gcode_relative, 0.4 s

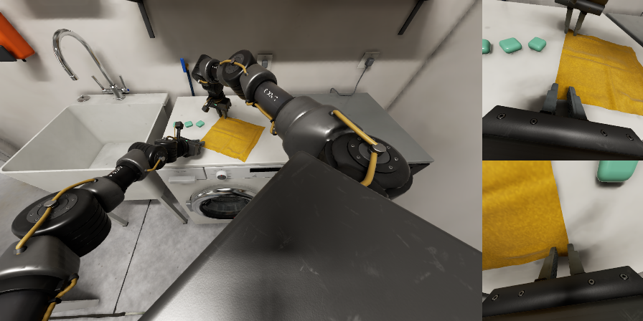R 671 -527 16, 8 -25 -97, 95 31 0, 20. L 599 -312 16, 26 -78 -57, -95 -32 0, 19. Camera 100 -55 556, 42 -45 -79, -73 -68 0

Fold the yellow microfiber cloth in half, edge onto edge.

T1 G91 G1 X0.0 Y-0.1 Z0.0 A0.2 B0.0 C-0.1 S9.9
T2 G91 G1 X0.0 Y0.0 Z0.0 A0.1 B0.2 C0.0 S9.9
